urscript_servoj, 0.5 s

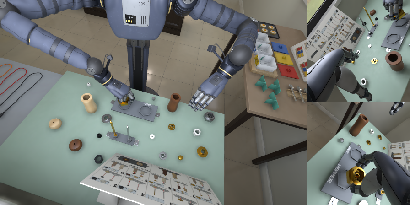R joints 98 39 -126 120 65 -23 19, 409 -52 81, 1 0 -100, 28 96 1, 48, tips 15 15 124, 24 79 125, 7 79 125, -10 43 56, -22 42 51. L joints 44 75 -40 114 93 -63 -18, 471 298 196, 0 0 -100, -64 77 0, 96, tips 15 12 123, 21 -106 124, 4 -106 125, -13 -107 122, -28 -104 102. Torso joints 770. Base. Camera 847 41 711, -55 8 -83, 1 100 9
servoj([1.7020, 0.6752, -2.2020, 2.0890, 1.1372, -0.4099, 0.3359]) # right
rq_move(126) # right
set_thumb([0.015, 0.015, 0.124]) # right
set_index([0.024, 0.079, 0.125]) # right
set_middle([0.007, 0.079, 0.125]) # right
set_ring([-0.010, 0.043, 0.056]) # right
set_little([-0.022, 0.042, 0.051]) # right
servoj([0.7618, 1.3084, -0.7056, 1.9921, 1.6173, -1.0979, -0.3166]) # left
rq_move(0) # left
set_thumb([0.015, 0.012, 0.123]) # left
set_index([0.021, -0.106, 0.124]) # left
set_middle([0.004, -0.106, 0.125]) # left
set_ring([-0.013, -0.107, 0.122]) # left
set_little([-0.028, -0.104, 0.102]) # left
set_torso([0.770])
set_base([0.000, 0.000, 0.0000])

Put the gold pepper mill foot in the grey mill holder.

servoj([1.5763, 0.6766, -2.1784, 2.0573, 0.9930, -0.4120, 0.3820]) # right
rq_move(165) # right
set_thumb([0.016, 0.038, 0.120]) # right
set_index([0.022, 0.067, 0.123]) # right
set_middle([0.006, 0.066, 0.122]) # right
servoj([0.7611, 1.3098, -0.7054, 1.9933, 1.6179, -1.0969, -0.3166]) # left
set_base([0.000, 0.000, 0.0001])
